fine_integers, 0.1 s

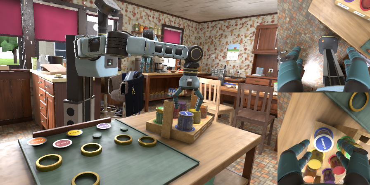R 593 -270 143, 0 0 -100, -100 -1 0, 69, tips 18 -43 131, 19 42 131, -19 42 131, -19 -42 131. L 320 102 258, 0 0 -100, 0 -100 0, 112, tips 19 66 131, 19 -66 131, -19 -66 131, -19 66 131. Base. Camera 587 -1066 340, -25 95 -19, 96 27 5
59296,-27031,14281,-22280,22132,-57,6892,1841,-4313,13102,1857,4198,13102,-1857,4221,13125,-1857,-4192,13103,31999,10228,25846,-31402,3,33,11170,1857,6610,13104,1857,-6606,13105,-1857,-6607,13105,-1857,6613,13102,0,0,0

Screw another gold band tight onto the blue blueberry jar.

58731,-28120,19311,-22761,21644,-42,7292,1842,-4505,13093,1857,4428,13094,-1857,4451,13117,-1857,-4422,13095,31967,10238,25857,-31406,3,39,11170,1857,6610,13104,1857,-6606,13105,-1857,-6607,13105,-1857,6613,13102,3,-2,0
